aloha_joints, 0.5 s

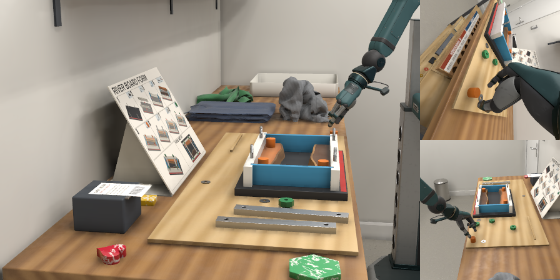R joints 55 15 133 -12 -40, 330 -402 67, -18 -42 -89, 92 -40 1, 26, tips 15 19 125, 15 75 126, 6 44 74. Torso joints 595. Base. Camera 2295 -466 462, -96 -17 -23, -17 98 -1
[0.958, 0.255, 2.316, -0.216, -0.704, 0.27, 0.015, 0.019, 0.125, 0.015, 0.075, 0.126, 0.006, 0.044, 0.074, 0.595, 0.000, 0.000, 0.000]

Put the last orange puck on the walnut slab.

[0.958, 0.343, 2.318, -0.298, -0.704, 0.26, 0.015, 0.019, 0.125, 0.015, 0.075, 0.125, 0.006, 0.044, 0.074, 0.595, 0.000, 0.000, 0.000]
